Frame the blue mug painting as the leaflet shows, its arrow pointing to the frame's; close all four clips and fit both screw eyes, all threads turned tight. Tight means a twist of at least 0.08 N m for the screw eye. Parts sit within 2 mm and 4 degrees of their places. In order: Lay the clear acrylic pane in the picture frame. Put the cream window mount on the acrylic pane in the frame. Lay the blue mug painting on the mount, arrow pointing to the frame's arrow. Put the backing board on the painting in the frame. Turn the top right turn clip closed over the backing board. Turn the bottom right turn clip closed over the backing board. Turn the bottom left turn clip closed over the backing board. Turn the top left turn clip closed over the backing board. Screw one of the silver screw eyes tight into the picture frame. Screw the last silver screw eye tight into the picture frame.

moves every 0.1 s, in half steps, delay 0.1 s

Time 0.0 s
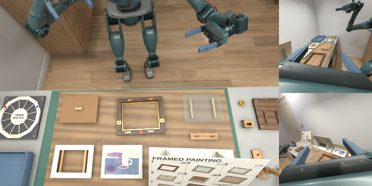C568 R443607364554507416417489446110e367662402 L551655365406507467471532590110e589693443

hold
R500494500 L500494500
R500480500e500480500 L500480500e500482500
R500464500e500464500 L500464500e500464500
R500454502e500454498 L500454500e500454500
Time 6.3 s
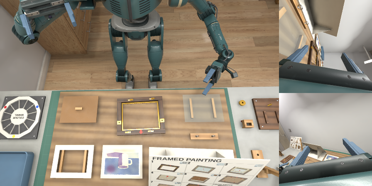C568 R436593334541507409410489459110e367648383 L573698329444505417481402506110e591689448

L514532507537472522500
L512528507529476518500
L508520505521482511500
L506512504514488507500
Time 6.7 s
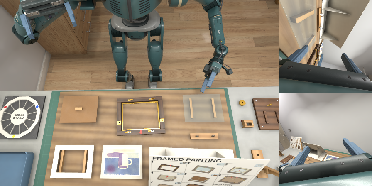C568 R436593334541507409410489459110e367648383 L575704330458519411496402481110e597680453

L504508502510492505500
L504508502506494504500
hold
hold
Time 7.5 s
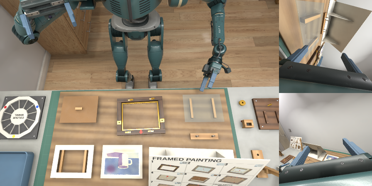C568 R436593334541507409410489459110e367648383 L576706331461523411500403475110e599677453

L500526500500498498500
L500532496
L501532492500498500500
L501524486500498500500
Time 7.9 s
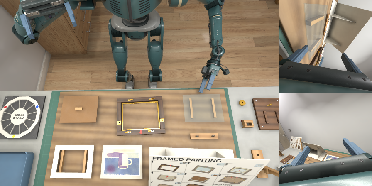C568 R436593334541507409410489459110e367648383 L576712330462523410500403475110e596682452

L501510480
L501504478
L501500480500500500460
L501500488502500500460
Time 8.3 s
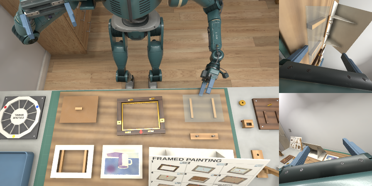C568 R436593334541507409410489459110e367648383 L576714326463523410500403476105e596683448

L500500496502500500460
L498500500504500500460
L498502500506500500460
L500502500506500500460
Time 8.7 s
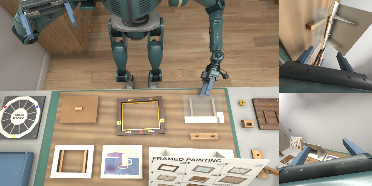C568 R436593334541507409410489459110e367648383 L576714325463526411500404473069e599681447

L500500500504500500460
L500500502504500500460
L500502502506500500460
L500502500506500500460
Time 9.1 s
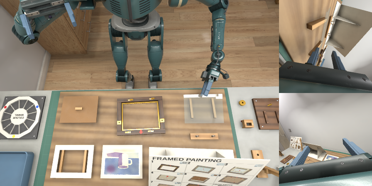C568 R436593334541507409410489459110e367648383 L576714325463529412500405469033e602677446

L500502500506500500467
hold
L500500500504500500500
hold
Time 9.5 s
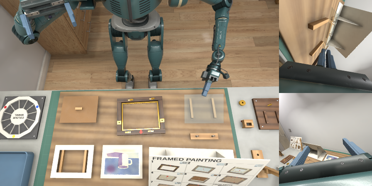C568 R436593334541507409410489459110e367648383 L576715325463532413500406466002e605674444

hold
hold
hold
R508500497500494494500 L498482498
R519502489501488488500 L490466493
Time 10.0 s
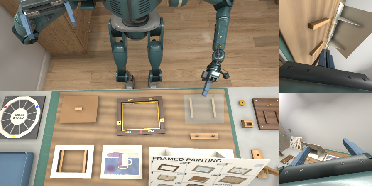C568 R436593334541507409410490458110e367649382 L576714325463532413500406465002e607672443

R531504482501480478500 L471450478
R540502477502472472500 L452444465
R538502476502470470500 L442450464
R535500480500472470500 L440464472e523446425
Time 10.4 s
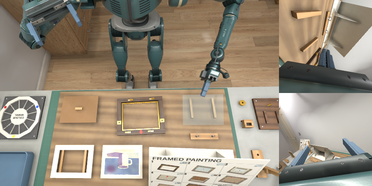C568 R444594330557499418418505443110e374659380 L569704320463532413500406465002e617655429

R533498484500472470500 L439472476498498500500e508478440
R531496482498472468500 L431478477500498500500e495510450
R531494480498470464500 L417480476e487532449
R527492480497468460500 L405484480500500500500
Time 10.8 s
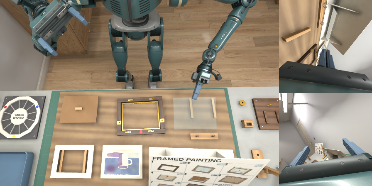C568 R451593326571483431435523427110e384671378 L554698315465533412500406465002e616655417

R524492478497464456500 L395488483500500500500
R516494473497464454500 L391492489500500500500
R510496469497466452500 L388496493
R500500464499468450500 L388504497500500500500
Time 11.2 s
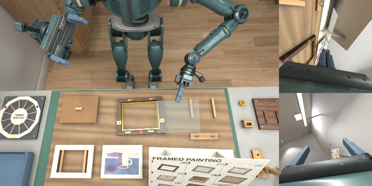C568 R455592320576456452467537413110e399684378 L531696312465533412500406465002e607671405

R491504459501470448500 L390512503500498500500
R481514449505472448500e620532500 L391520509
R472524438509474449500 L397528515
R463538427515480449500 L410536520500500502500
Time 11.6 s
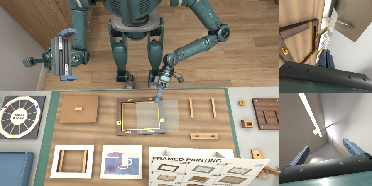C568 R453595309562430466503546411110e423690377 L507699313466533412500407464002e589687397

R455554419523486453500 L426540523
R453566417529490462500 L449536521500498500500e456532503
R454576415534496468500 L469528516
R457582419538502476500 L486518507
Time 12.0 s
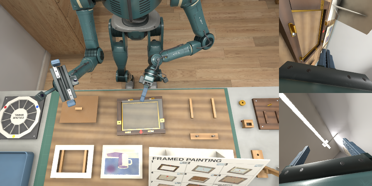C568 R443608292541419457528556422110e434692378 L492707318467533412501407464002e578695398

R459588423539504483500 L492512505
R458594431539508489500 L496508504
R460602437541510493500 L498504502
R462608441544512497500e473516520
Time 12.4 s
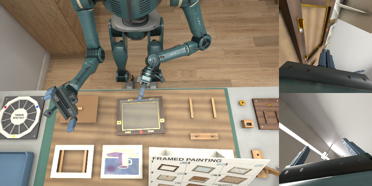C568 R434628276529431434533572439110e431694381 L491710319467534412501407464002e577696398

R463610447544514501500 L500498500
R463612457544514505500
R462618463546514509500
R468606472541514511500
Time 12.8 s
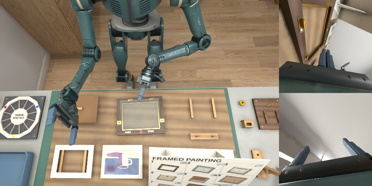C568 R426653266521457412527589463110e420697387 L491710319467534412501407464002e577696398

R475588482533512510500
R483574489528508508500
R478578493528508508500e376442500
R470594494533512512500e394434495
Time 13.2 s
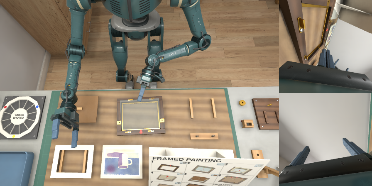C568 R420671263516480403518597483110e395690389 L491710319467534412501407464002e577696398

R468604498537514514500e422440491
R472596502533512514500e447450490
R476582506529510514500e465460490
R477572509527508512500
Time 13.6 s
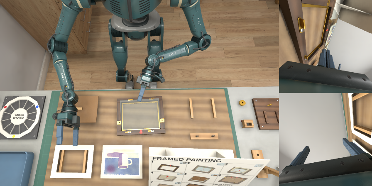C568 R413692263507505400508600506110e382679387 L491710319467534412501407464002e577696398

R481564509523508510500
R487546507518506507500
R492530505512504507500
R494520504508502505500
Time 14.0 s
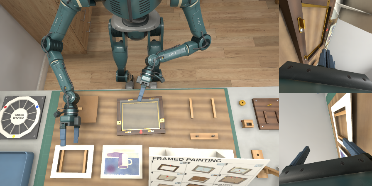C568 R409703265500521402502598521110e380676386 L491710319467534412501407464002e577696398

R498514502506500502500
hold
R500500500
hold
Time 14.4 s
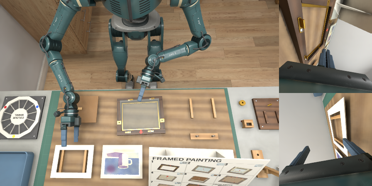C568 R408706265499524403500597524110e380675386 L491710319467534412501407464002e577696398

hold
L500504500
L500508498
L498510498
L498512498
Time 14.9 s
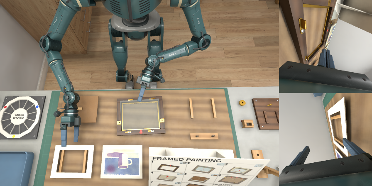C568 R408706265499524403500597524110e380675386 L491711318467534412501407464002e577696399

L500514500
L500512500
L500510498
L500510498500500500514
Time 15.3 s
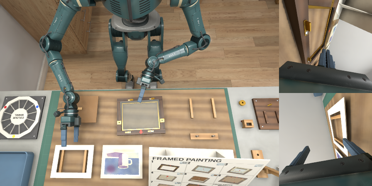C568 R408706265499524403500597524110e380675386 L491714318467534412501407464002e576696400

L500508498502500500500
L500504498504500500522
L500502496508500501500
L500500498512500501500
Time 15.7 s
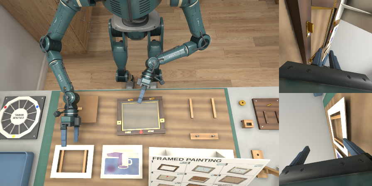C568 R408706265499524403500597524110e380675386 L491715318466537413501408461028e576696399

L500502498518500501500
L500504498522500499500
L500508498524500500500
L500514498526500502500
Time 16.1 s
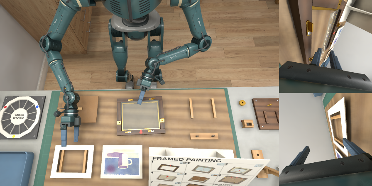C568 R408706265499524403500597524110e380675386 L491716317466549420501415447028e577694394

L500516500526500502500
L500514502522500501500
L500508502516500501500
L500506504508500501500
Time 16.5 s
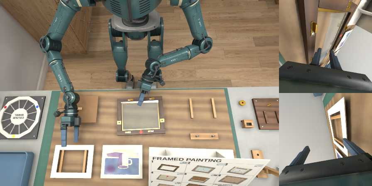C568 R408706265499524403500597524110e380675386 L491719318466561429502425434028e577692390

L499502508504500500500
L499500512
L501500514
L501500516
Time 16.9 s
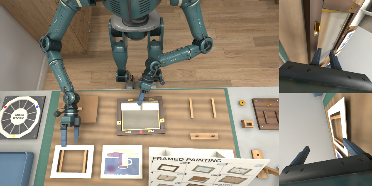C568 R408706265499524403500597524110e380675386 L491719320466563430502426433028e577692391

L499494518
L499490518
L499494512
hold
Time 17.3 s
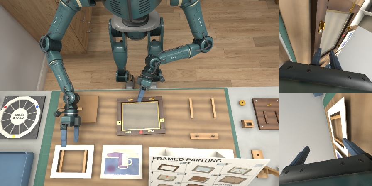C568 R408706265499524403500597524110e380675386 L491718323466563430502426433028e578692392

hold
hold
R498514498 L506484498500500496500
R498528496 L520472497499502492492
R498534494500500502500 L553470493499508480500
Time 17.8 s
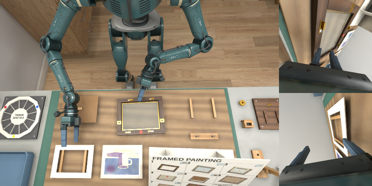C568 R408708265499524403500597524110e381677386 L492715323467563430501426433027e579691391

R497532488 L585476492500514468500
R497524482 L605478489501516460500
R500512476 L615484490501518458500
R500502476 L617486492503520458500
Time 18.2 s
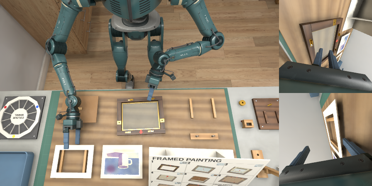C568 R408714262499524403499597524110e387680383 L510710321476570433476428434020e594677389

R501500480500500500460 L619488494503520458500
R499500490502502500460 L617490496503520460500
R498500496502500500460 L617492496505520460500
R500502500504500500460 L610496497504518464500
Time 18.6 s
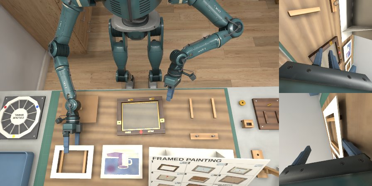C568 R408714258499525403499597525092e389679381 L536708319489576437445442440020e608661395

R500502502506500500460 L596502500504516470500
R500500500506500500460 L568506501505514478500
R500502500506500500460 L544504501503508486500
R500504500506500500460 L520502499501504492500
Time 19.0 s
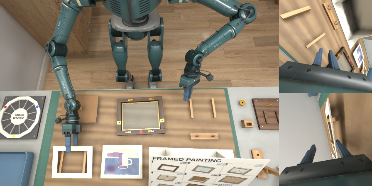C568 R408714258499529404499596529056e387676379 L555708319497580440429456446020e613653401

R500502502506500500460 L506502500
R500502502506500500460
R500500500504500500466
R500500500504500500500
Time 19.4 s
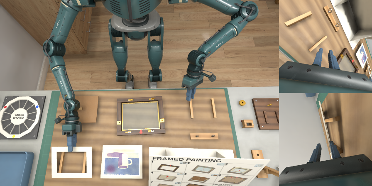C568 R407715258498533405499595533020e386674378 L556709319498580440427458446020e613653401

hold
R500500500502500500500
hold
hold
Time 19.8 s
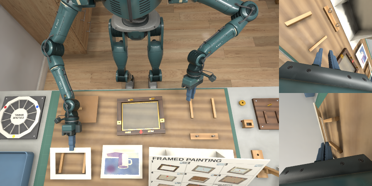C568 R407715258498534406499594535002e385673378 L556709319498580440427458446020e613653401

hold
R504484502
R510466507
R529452522
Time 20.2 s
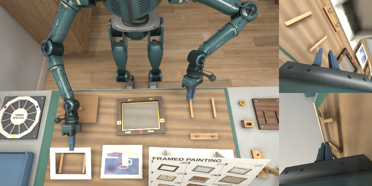C568 R408712259498534406499594534002e383671378 L556709319498580440427458446020e613653401

R554446538500498500500
R573448549
R582458558502498500500
R590470562e500502502
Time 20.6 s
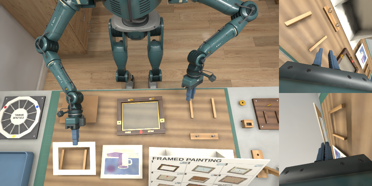C568 R421702267499535406499594535002e379669380 L556709319498580440427458446020e613653401

R590478564e510510497
R592484562e518518495
R592490564500498500500
R594492564
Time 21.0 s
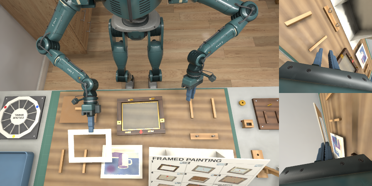C568 R441697281500535406499594535002e383672379 L556709319498580440427458446020e613653401

R592496564
R594502564500498500500
R590506562
R590510562e561532490
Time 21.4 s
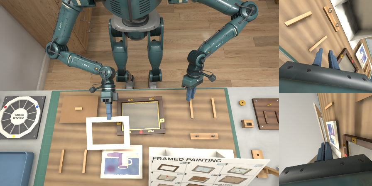C568 R461696295501535406498594535002e394679377 L556709319498580440427458446020e613653401

R592516564502498500500e569532493
R590524564e572534499
R586532560e572534505
R573538551e563530510
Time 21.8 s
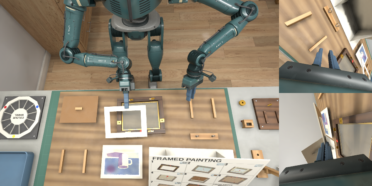C568 R481700309501536407498593536002e409687376 L556709319498580440427458446020e613653401

R557540540e549524511
R536534526502498498500e531518510
R521524515
R512516507
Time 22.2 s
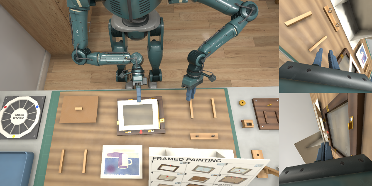C568 R492708316502537407498593537002e417691379 L556709319498580440427458446020e613653401

R508512505
hold
hold
hold
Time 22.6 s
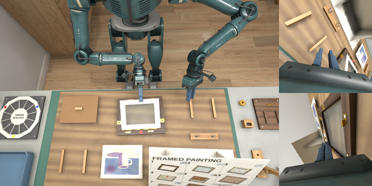C568 R493710317502537407498593537002e418691379 L556709319498580440427458446020e613653401

R500504498498500502500
R500510498
R500512500
R500512500
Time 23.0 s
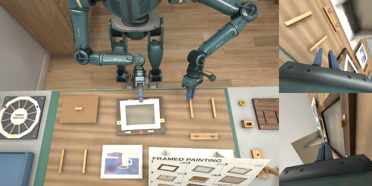C568 R494712317502536407498593536002e418692379 L556709319498580440427458446020e613653401

R498512498
R500512498500500500514
R500508498502500500500
R500504498504500500521
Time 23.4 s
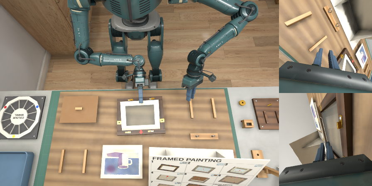C568 R493714317502536407497593536016e418692380 L556709319498580440427458446020e613653401

R500500498508500501500
R500500498512500499500
R502502500516500499500
R500506500520500501500
